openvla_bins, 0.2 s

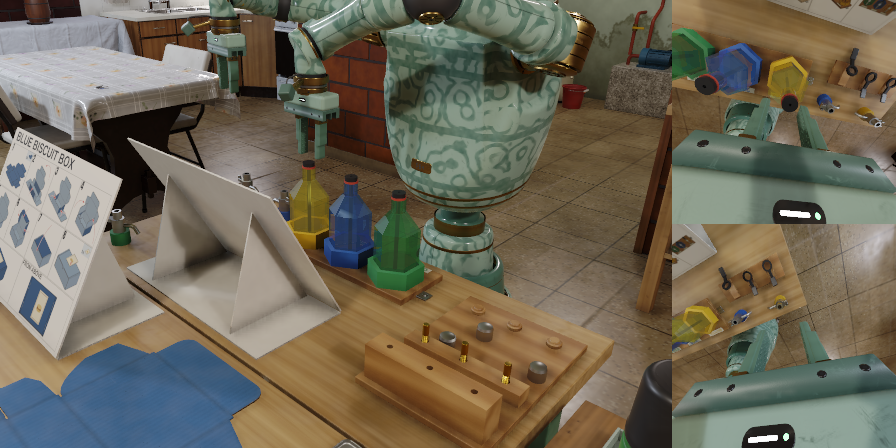R -255 -329 1425, -1 91 41, -57 -34 75, 43. L -50 -151 1221, -2 91 41, -72 -30 63, 39. Base. Camera 590, 1 -91 -42

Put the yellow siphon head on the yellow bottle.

130 142 135 128 152 139 143 147 128 103 128 129 129 90 128 128 128
